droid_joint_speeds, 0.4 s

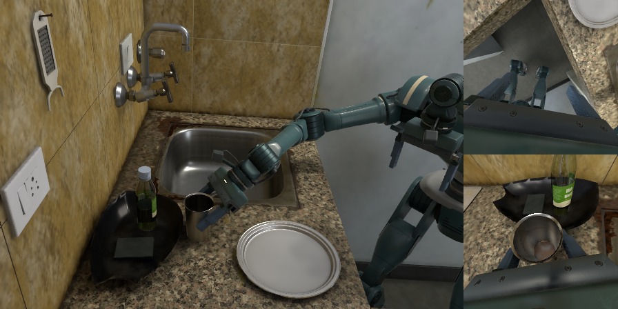R joints 71 39 -62 62 -146 59 -133, 732 -400 923, 72 -29 -63, -37 -93 1, 71. L joints 113 4 -82 92 -66 98 -89, 347 -63 1059, 0 0 -100, 0 -100 0, 110. Torso joints 319. Camera 1224 161 1554, -62 -58 -52, -71 70 7

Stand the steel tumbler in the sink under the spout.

[0.02, 0.02, 0.00, 0.04, 0.01, 0.03, 0.00, 0.48, 0.00, 0.00, 0.00, 0.00, 0.00, 0.00, 0.00, 0.00, 0.000]
